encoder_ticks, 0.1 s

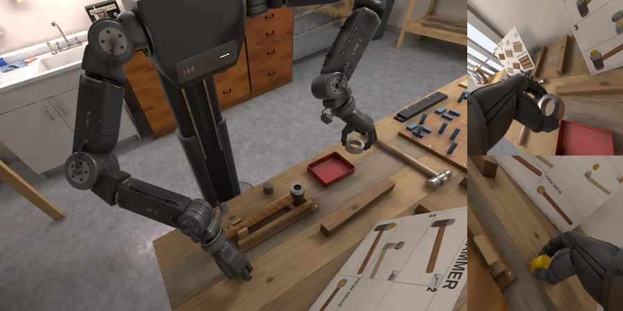R joints 18 41 -48 92 22 -44 33, 492 -207 30, 0 0 -100, 97 25 0, 23, tips 13 22 104, 20 57 105, 5 59 105, -8 34 50, -18 34 45. L joints 98 47 -137 120 36 -72 130, 461 255 168, 0 0 -100, -81 -58 0, 41, tips 13 -11 105, 19 -65 105, 5 -64 106, -9 -36 47, -18 -35 43. Torso joints 882. Base. Camera 738 -272 688, -65 31 -70, 55 82 -15
2258,2517,1496,3097,2299,1551,2428,23,13,22,104,20,57,105,5,59,105,-8,34,50,-18,34,45,3160,2582,491,3414,2455,1227,3528,41,13,-11,105,19,-65,105,5,-64,106,-9,-36,47,-18,-35,43,882,0,0,2048

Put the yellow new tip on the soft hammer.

2260,2525,1500,3118,2304,1534,2430,8,13,39,99,19,50,103,5,49,101,-8,34,49,-18,34,43,3161,2582,491,3414,2455,1227,3528,26,13,-32,101,18,-55,103,6,-53,103,-9,-36,46,-18,-35,43,882,0,0,2048
